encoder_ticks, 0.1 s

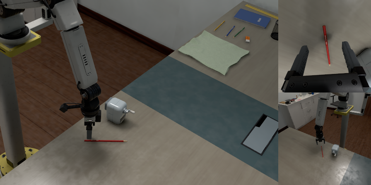R joints 4 57 99 0 25 -45, 559 -31 71, 0 0 -100, -66 75 0, 65. Camera 1213 -759 1100, -41 65 -64, 79 60 10
2092,2694,3169,2048,2330,1537,65

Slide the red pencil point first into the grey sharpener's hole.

2057,2742,3089,2048,2362,1569,59
